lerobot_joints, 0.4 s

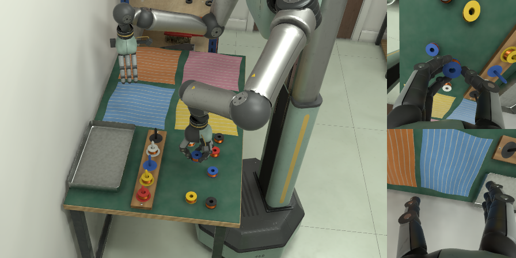R joints 18 -5 -10 95 -4 -114 -76, 543 -134 197, 0 0 -100, 0 100 0, 126, tips 0 -75 145, 23 74 147, 0 74 147, -23 74 147. L joints 65 56 -106 119 -63 -29 -31, 339 260 105, -1 0 -100, 100 2 -1, 32, tips 0 27 145, 23 -7 147, 0 -23 147, -23 -4 145. Torso joints 901. Base. Camera 574 1286 1294, -15 -69 -71, -99 17 4
{"right_j1.pos": 17.9, "right_j2.pos": -4.8, "right_j3.pos": -9.9, "right_j4.pos": 95.3, "right_j5.pos": -3.8, "right_j6.pos": -113.7, "right_j7.pos": -75.6, "right_grip.pos": 100, "right_thumb_x.pos": 0.0, "right_thumb_y.pos": -75.3, "right_thumb_z.pos": 145.1, "right_index_x.pos": 23.0, "right_index_y.pos": 73.6, "right_index_z.pos": 146.7, "right_middle_x.pos": 0.0, "right_middle_y.pos": 73.6, "right_middle_z.pos": 146.7, "right_ring_x.pos": -23.0, "right_ring_y.pos": 73.6, "right_ring_z.pos": 146.7, "left_j1.pos": 65.5, "left_j2.pos": 56.0, "left_j3.pos": -106.4, "left_j4.pos": 118.6, "left_j5.pos": -62.8, "left_j6.pos": -28.8, "left_j7.pos": -31.1, "left_grip.pos": 25, "left_thumb_x.pos": 0.0, "left_thumb_y.pos": 26.6, "left_thumb_z.pos": 144.6, "left_index_x.pos": 23.0, "left_index_y.pos": -7.5, "left_index_z.pos": 146.9, "left_middle_x.pos": 0.0, "left_middle_y.pos": -22.9, "left_middle_z.pos": 146.5, "left_ring_x.pos": -23.0, "left_ring_y.pos": -4.3, "left_ring_z.pos": 145.5, "t1.pos": 900.5, "forward.pos": 0.0, "left.pos": 0.0, "turn_left.pos": 0.0}

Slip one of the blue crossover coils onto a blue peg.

{"right_j1.pos": 17.9, "right_j2.pos": -4.8, "right_j3.pos": -9.9, "right_j4.pos": 95.3, "right_j5.pos": -3.8, "right_j6.pos": -113.8, "right_j7.pos": -75.7, "right_grip.pos": 100, "right_thumb_x.pos": 0.0, "right_thumb_y.pos": -75.3, "right_thumb_z.pos": 145.1, "right_index_x.pos": 23.0, "right_index_y.pos": 73.6, "right_index_z.pos": 146.8, "right_middle_x.pos": 0.0, "right_middle_y.pos": 73.6, "right_middle_z.pos": 146.8, "right_ring_x.pos": -23.0, "right_ring_y.pos": 73.6, "right_ring_z.pos": 146.8, "left_j1.pos": 69.6, "left_j2.pos": 46.3, "left_j3.pos": -105.0, "left_j4.pos": 104.4, "left_j5.pos": -64.0, "left_j6.pos": -20.6, "left_j7.pos": -42.4, "left_grip.pos": 14, "left_thumb_x.pos": 0.0, "left_thumb_y.pos": 14.6, "left_thumb_z.pos": 141.4, "left_index_x.pos": 23.0, "left_index_y.pos": 0.5, "left_index_z.pos": 143.7, "left_middle_x.pos": 0.0, "left_middle_y.pos": -14.4, "left_middle_z.pos": 144.4, "left_ring_x.pos": -23.0, "left_ring_y.pos": -1.7, "left_ring_z.pos": 144.6, "t1.pos": 900.2, "forward.pos": -0.2, "left.pos": 0.0, "turn_left.pos": 0.0}
